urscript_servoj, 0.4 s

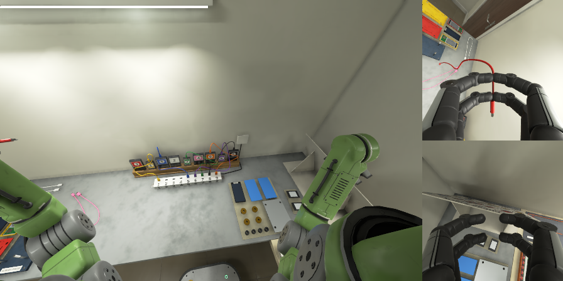R joints 46 -19 74 83 27 -127 154, 356 -593 326, 17 -62 -76, -97 -26 0, 21, tips 19 -18 131, 18 18 130, -18 18 131, -18 -18 130. L joints 39 19 58 91 50 -146 -145, 472 560 532, 56 63 -54, 65 8 76, 0, tips 18 6 132, 18 -6 131, -18 -7 131, -18 8 131. Torso joints 801. Base. Camera 114 -12 802, 71 -11 -69, -15 -99 0
servoj([0.8014, -0.3242, 1.2939, 1.4533, 0.4643, -2.2220, 2.6939]) # right
rq_move(213) # right
set_thumb([0.019, -0.018, 0.131]) # right
set_index([0.018, 0.018, 0.130]) # right
set_middle([-0.018, 0.018, 0.131]) # right
set_ring([-0.018, -0.018, 0.130]) # right
servoj([0.6848, 0.3376, 1.0144, 1.5914, 0.8722, -2.5433, -2.5312]) # left
rq_move(255) # left
set_thumb([0.018, 0.006, 0.132]) # left
set_index([0.018, -0.006, 0.131]) # left
set_middle([-0.018, -0.007, 0.131]) # left
set_ring([-0.018, 0.008, 0.131]) # left
set_torso([0.801])
set_base([0.000, 0.000, 0.0000])

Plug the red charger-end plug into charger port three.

set_thumb([0.019, -0.019, 0.130]) # right
set_middle([-0.018, 0.018, 0.130]) # right
set_ring([-0.018, -0.019, 0.131]) # right
servoj([0.6848, 0.3544, 1.0131, 1.5907, 0.8658, -2.5327, -2.5399]) # left
rq_move(254) # left
set_thumb([0.018, -0.009, 0.120]) # left
set_index([0.018, 0.014, 0.116]) # left
set_middle([-0.018, 0.012, 0.117]) # left
set_ring([-0.018, -0.011, 0.117]) # left
set_base([0.000, 0.000, -0.0002])
